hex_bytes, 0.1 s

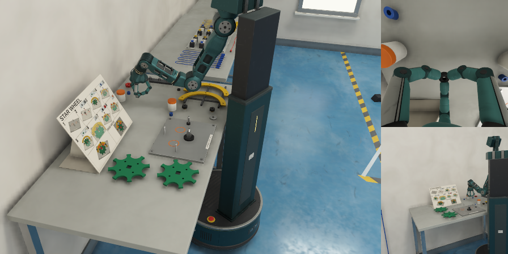R -260 985 1769, 0 100 1, 74 0 -67, 15, tips 0 -17 135, 13 8 135, -13 7 135. Base. Camera 1053, 1 56 83, 100 -2 0

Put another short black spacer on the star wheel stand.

7728DB7DF800800800FF2800800800800800800800800800800800800
